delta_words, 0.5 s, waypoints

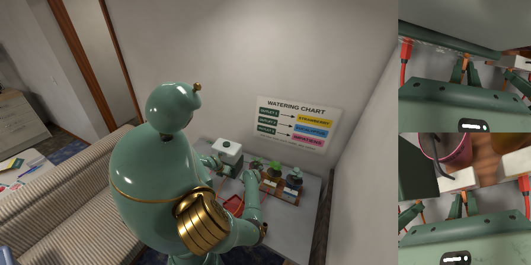R 218 897 695, 12 85 51, 81 21 -54, 14. L 99 896 775, 43 85 31, 81 -21 -55, 13. Base. Camera 954, -5 58 81, 100 9 0

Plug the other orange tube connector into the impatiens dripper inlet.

R right 5 down 1 away 8 tipaway 0 close 14 L right 5 away 8 tipaway 0 close 13 B500500500
